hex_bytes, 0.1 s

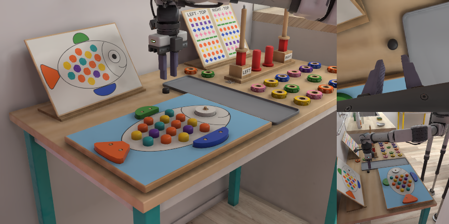R -2 365 1136, 0 100 0, 73 0 68, 30. Base. Camera 1200, 0 40 92, 100 1 0

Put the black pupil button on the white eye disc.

82280A810800800800BA8800800800
